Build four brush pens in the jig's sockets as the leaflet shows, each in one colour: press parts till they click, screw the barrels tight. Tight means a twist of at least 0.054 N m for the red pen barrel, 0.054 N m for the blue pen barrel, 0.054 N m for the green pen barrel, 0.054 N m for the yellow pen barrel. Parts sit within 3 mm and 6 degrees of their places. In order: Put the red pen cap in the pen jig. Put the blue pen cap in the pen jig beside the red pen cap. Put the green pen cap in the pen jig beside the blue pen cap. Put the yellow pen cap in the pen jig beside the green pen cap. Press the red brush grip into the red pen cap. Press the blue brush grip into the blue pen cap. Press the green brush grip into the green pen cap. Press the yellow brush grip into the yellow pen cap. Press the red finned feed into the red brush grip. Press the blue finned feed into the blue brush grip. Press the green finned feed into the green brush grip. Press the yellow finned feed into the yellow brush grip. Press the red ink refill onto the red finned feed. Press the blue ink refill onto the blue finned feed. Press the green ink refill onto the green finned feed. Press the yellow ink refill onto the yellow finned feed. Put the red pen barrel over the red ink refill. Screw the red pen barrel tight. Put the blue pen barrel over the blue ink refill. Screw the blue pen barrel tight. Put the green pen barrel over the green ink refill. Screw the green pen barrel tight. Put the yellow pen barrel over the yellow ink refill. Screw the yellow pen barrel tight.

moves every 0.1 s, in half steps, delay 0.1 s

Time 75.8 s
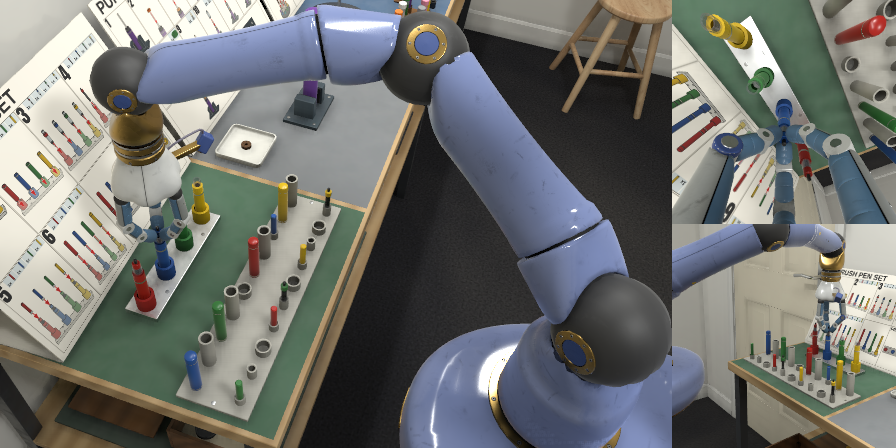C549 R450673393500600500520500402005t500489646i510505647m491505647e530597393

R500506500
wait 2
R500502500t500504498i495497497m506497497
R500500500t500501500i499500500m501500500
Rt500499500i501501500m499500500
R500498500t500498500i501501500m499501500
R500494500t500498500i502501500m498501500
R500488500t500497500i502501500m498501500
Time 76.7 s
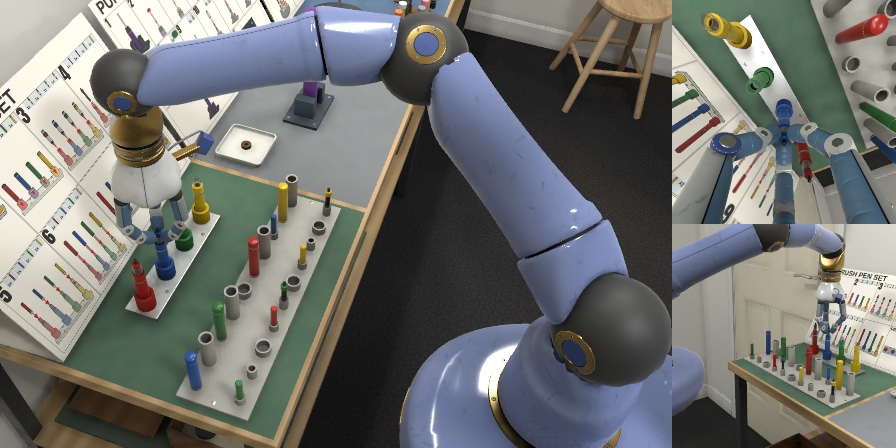C549 R450674393500600500520500402009t500487647i511506647m489506647e530598393

R506470499t500494500i505503500m494503500
R515454496t500495500
R547464488e543452502
R578484479m499501500
R596504475
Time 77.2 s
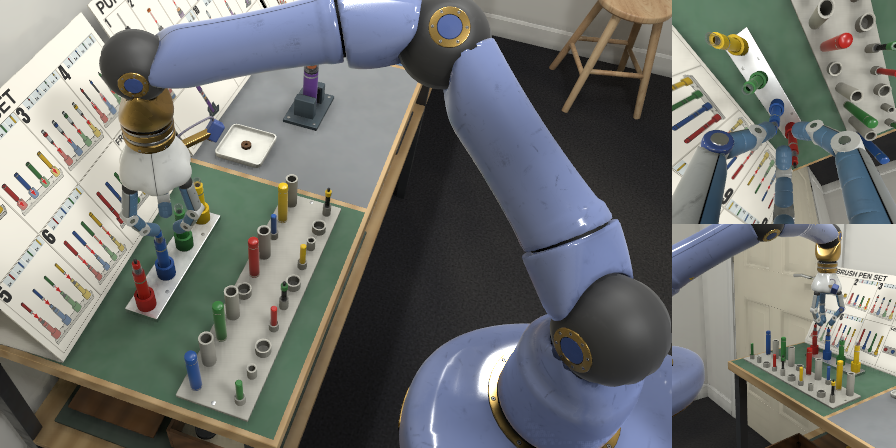C549 R454667392500600500520500402021t500481647i516509647m484509647e535592393

R599516474
R598524473
R599526474
R596532475e565468496
R591538475e556474495
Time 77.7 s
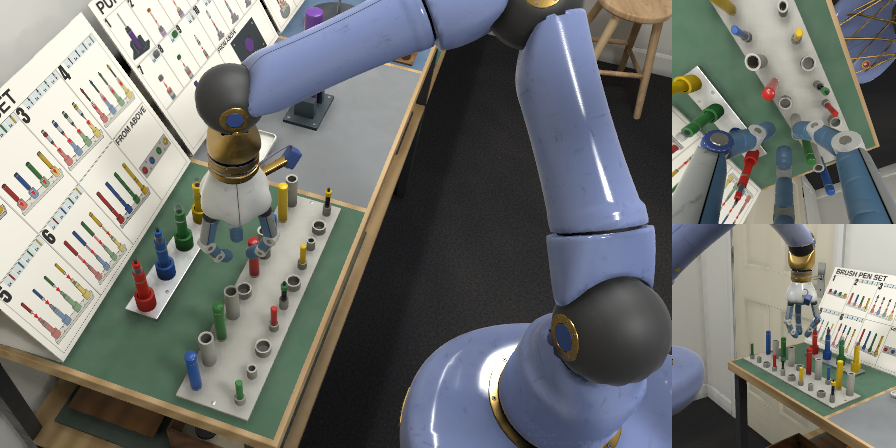C549 R481671385499600501520501402022t500481647i516509647m484509647e555580395

R572546481e537488498
R550550487
R525550494
R508540496
R501522498
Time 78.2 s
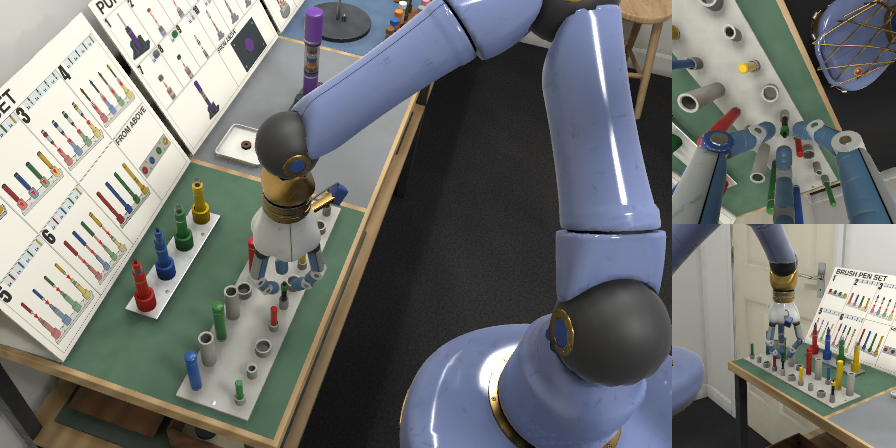C549 R495683382500600500520501402022t500481647i516509647m484509647e563577395

hold
R500500500
hold
hold
hold
R500502500t500505500i495497500m505497500
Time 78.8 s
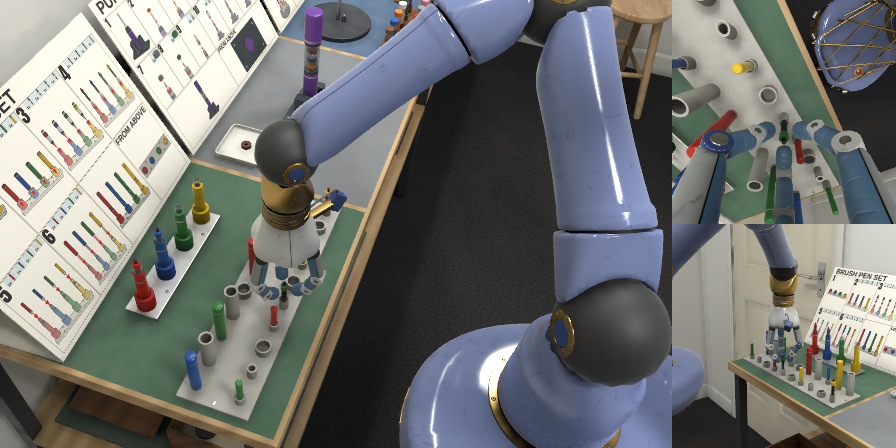C549 R495685381500600500520500402022t500481647i516509647m484509647e562579396

R499504502
Rt500505500i495497500m505497500
Rt500505500i495497500m506497500
Rt500505500i495497500m506497500
R500496500t500505500i497498499m504498499
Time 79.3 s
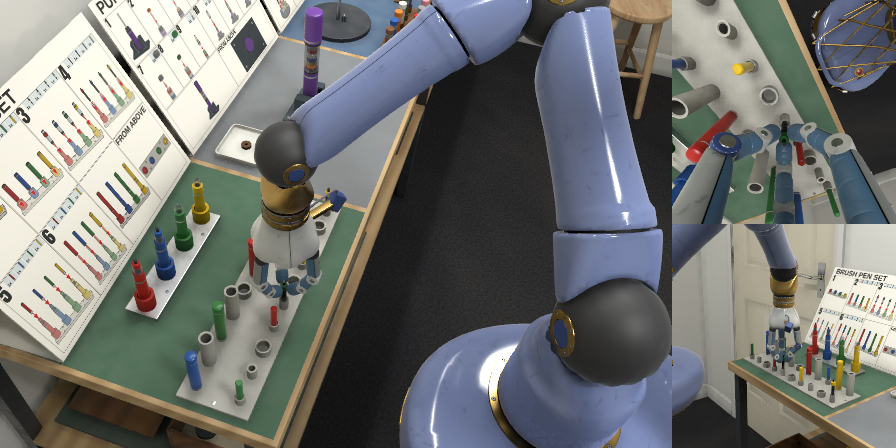C549 R495686382500600500520500402009t500487647i511506647m489506647e562579396

R502480501t500503498i495497497m505497497
R498460503t500506496i491495494m509494494
R479442514t500509495i487493492m513492492
R457434528t500509495m512493492
R437438540
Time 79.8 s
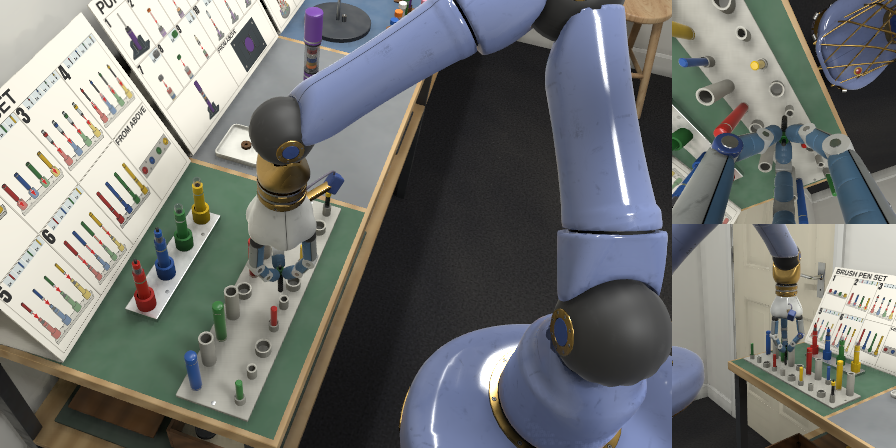C549 R492676384500600500520500402005t500489647i510505647m491505647e564577395

R424446548
R416452552
R414456555
R414462555
R415466554
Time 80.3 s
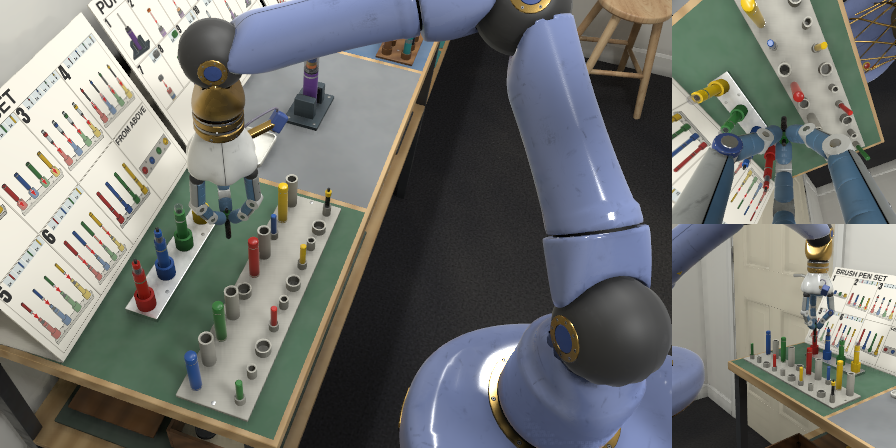C549 R472663397500600499520499402005t500489646i510505647m491505647e553583397

R420474550
R432484544
R452502531
R471514518
R487512508
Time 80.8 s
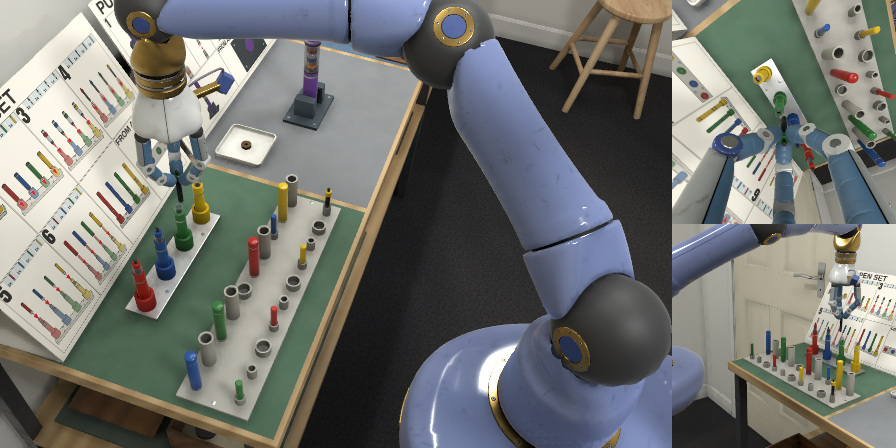C549 R455659407501600499520499402005t500489646i510505647m491505647e536593395

hold
hold
R500500503
hold
hold
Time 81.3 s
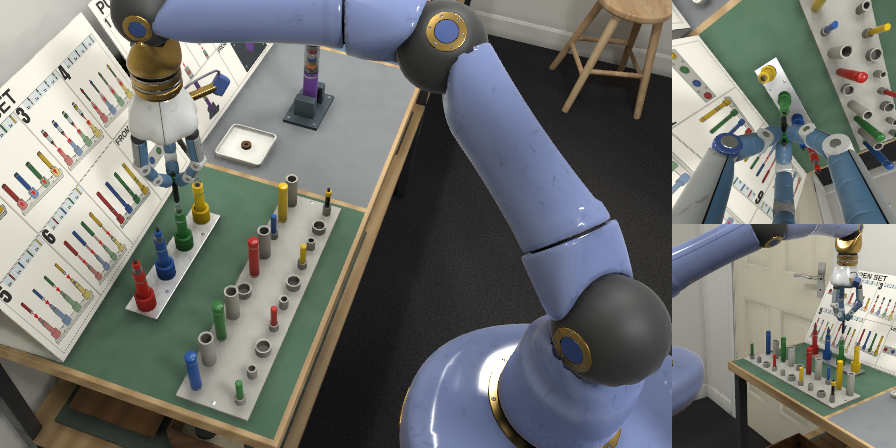C549 R454660408500600500520500402005t500489646i510505647m491505647e535595395

R501502498
R503506500
R502508501m512494494
R500508500
R500508500
R500510500e500496497
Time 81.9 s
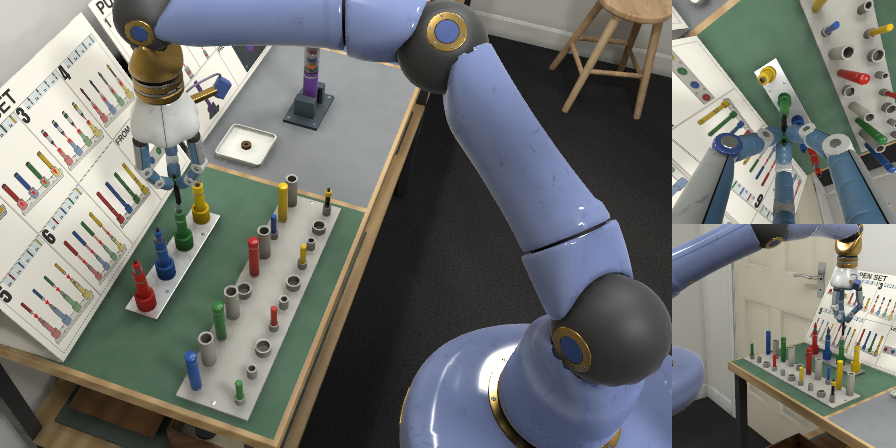C549 R455662408500600500520500402005t500489646i510505647m491505647e535595395

R500518500
R500526500
R500532500
R502530501
R500528500
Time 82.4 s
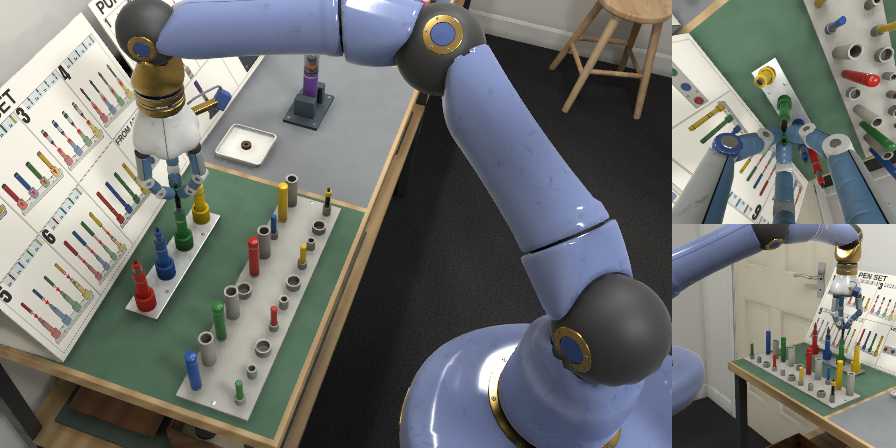C549 R455667408500600500520500402005t500489646i510505647m491505647e535596396

R500526500
R501520498
R502512501
R502508501
R500508500
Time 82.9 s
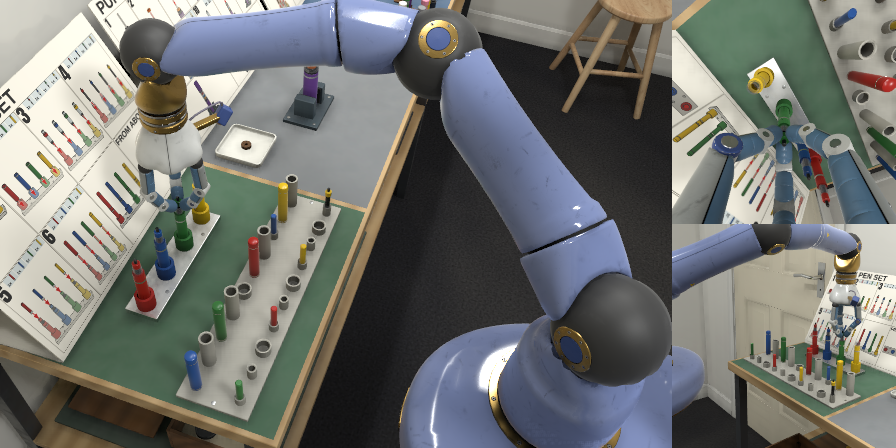C549 R455673408500600500520500402005t500489646i510505647m491505647e534598397

R500506500
R500506500
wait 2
R502502501t500506497i492495495m510495494
R502500501t500502499i497498498m503498498
Rt500499500i501500500m499500500
R502498501t500499500i501501500m499501500
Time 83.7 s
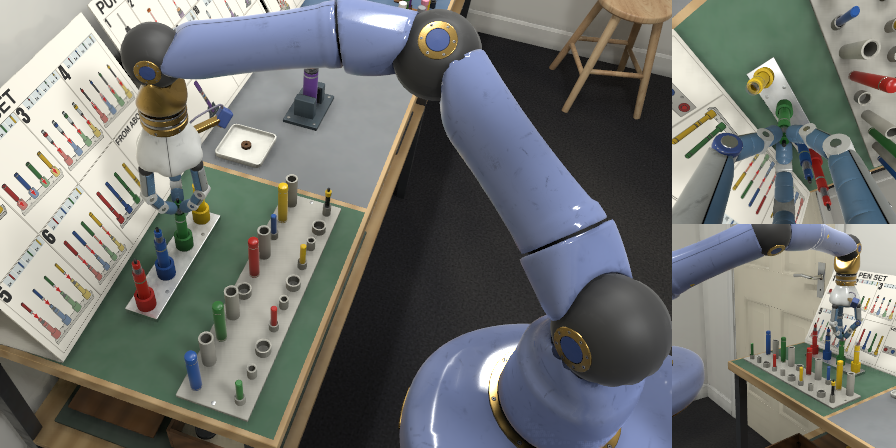C549 R455674408500600500520500402006t500489646i510506647m491505647e535599397

R500494500t500498500i501501500m499501500
R502488501t500498500i502501500m499501500
R506468502t500494500i505503500m495503499
R515452506i505503500m494503499
R547458518
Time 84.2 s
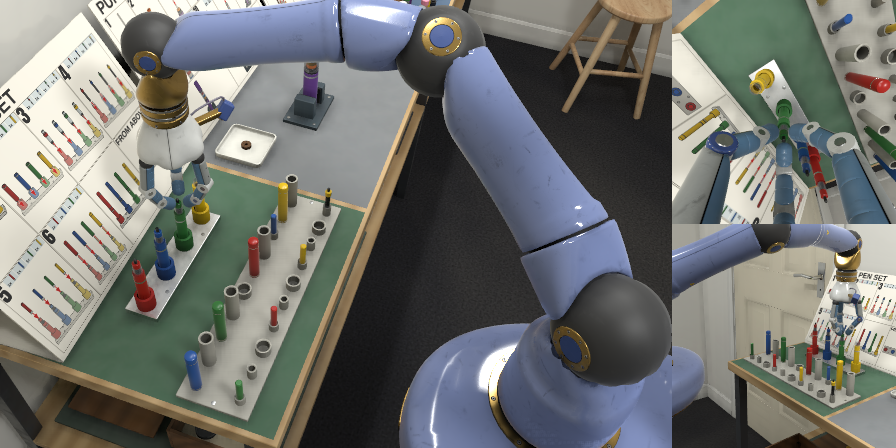C549 R455669408500600500520500402016t500484646i513508647m486508647e535598397

R580480530m498501500
R597496537t500499500
R598504539
R600510537e585472513
R601516538
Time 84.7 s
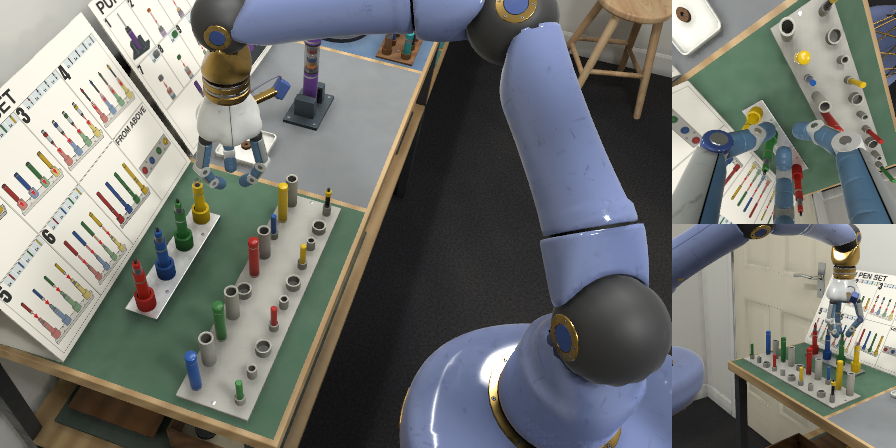C549 R476666416499600501520501402022t500481646i516510647m483510647e553589402

R598520536
R595524536
R594528535
R589536534
R572548527
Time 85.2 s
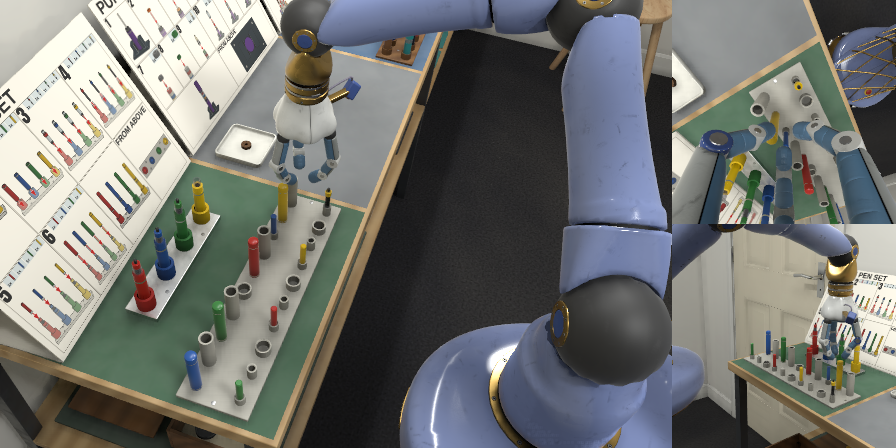C549 R502672426499600500520500402022t500481646i516510647m483510647e575585404

R550556517
R524552508
R508542503
R500522500
R498508499
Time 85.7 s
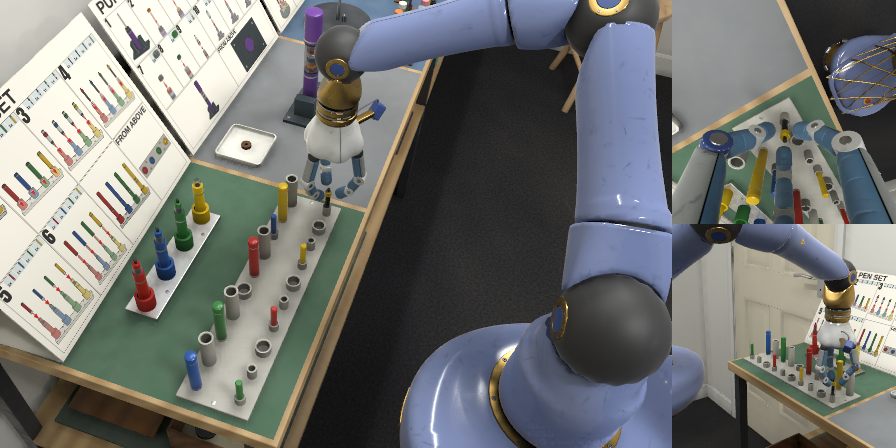C549 R511685429500600500520500402022t500481646i516510647m483510647e582589406

hold
hold
R502500501t500502500i497498500m503499500
R502502501t500504500i495497500m505497500
Rt500504500
Rt500504501i495497500m505497500
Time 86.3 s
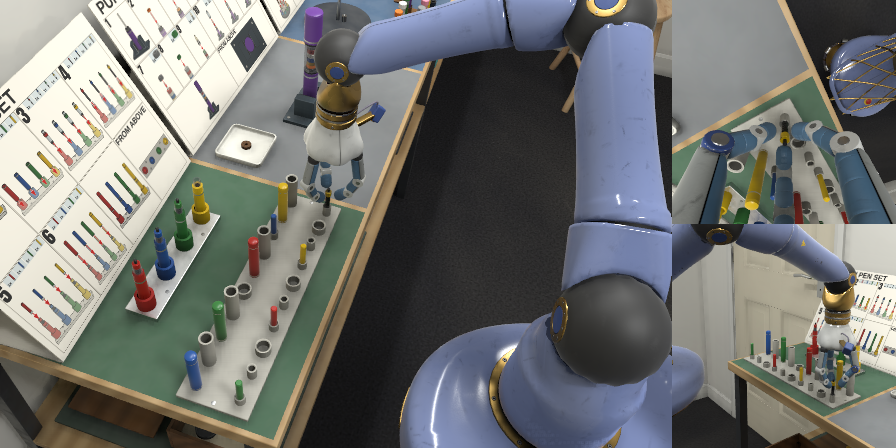C549 R511685429500600500520500402018t500483646i514508647m485509647e582590407

Rt500504501i495497500m505497500
R500496500t500505500i495497500m505497500
R500482500t500506499i499499499m501500499
R498462499t500503499i496498498m504498498e501478486
R488438499t500505497i491495495m509495495
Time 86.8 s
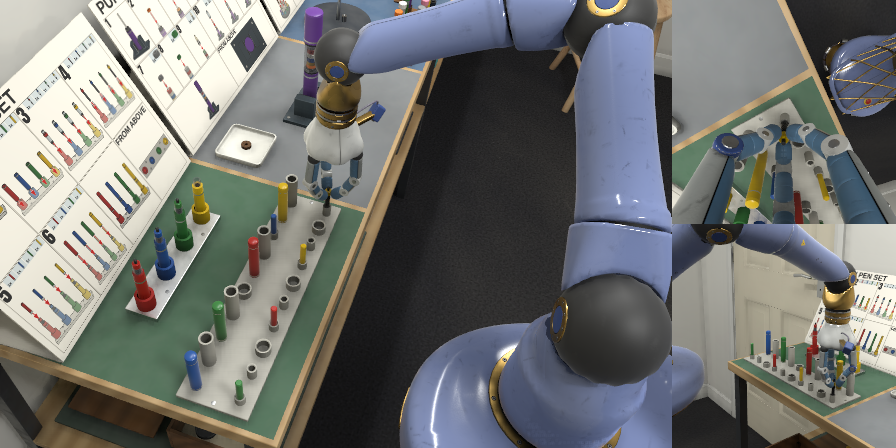C549 R511684429500600500520500402008t500488647i510506648m489506648e582589406

R472422497t500508496i487492493m513492493
R450422493t500509495i487492492m513493492
R430432490i487493492
R414446488m513494493
R407458488i487494493
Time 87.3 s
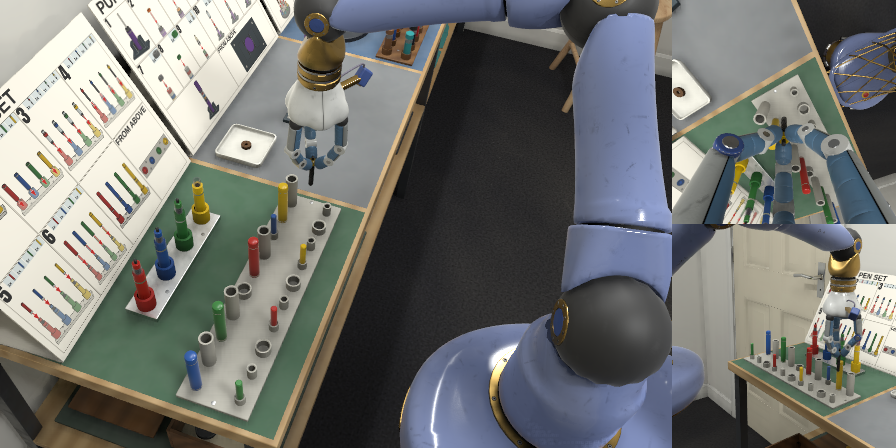C549 R501666428500600500520500402005t500489647i509505647m490505647e576584403

R404468488
R401472486
R398480486
R401488486
R410496487
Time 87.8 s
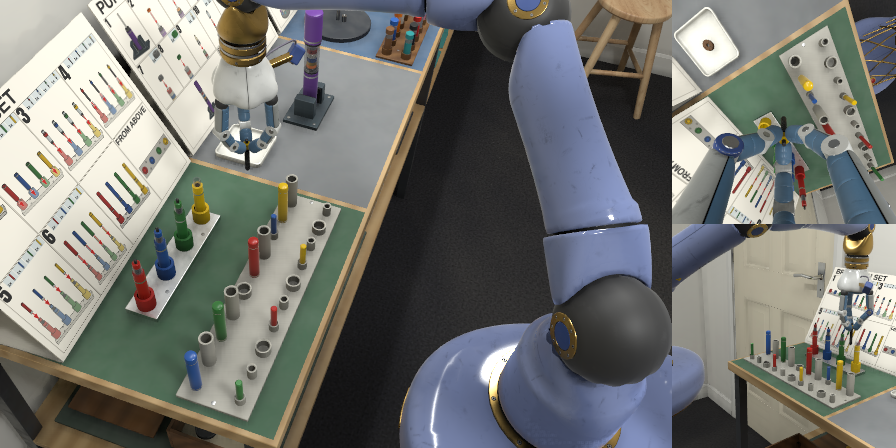C549 R476658425500600499520499402005t500490647i509505647m490505647e554589402

R426504489
R449514494
R472520497
R490514500
hold
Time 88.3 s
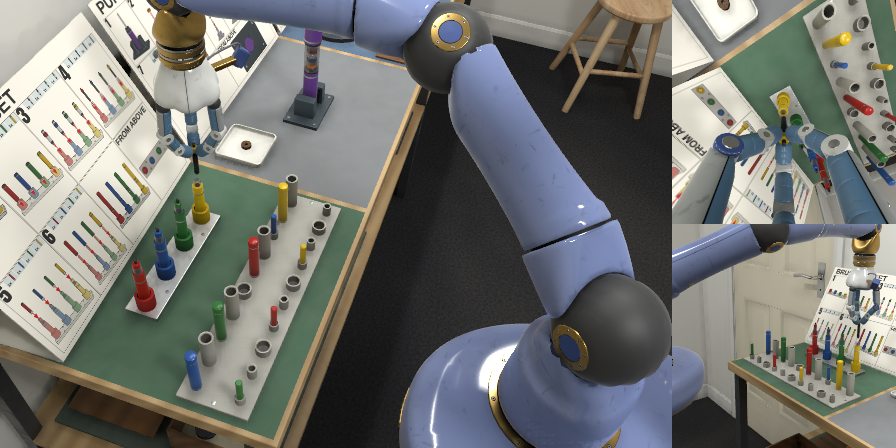C549 R459660422501600499520499402005t500490647i509505647m490505647e537597398

hold
hold
R501502498
R504506498
R503508500
R500510500
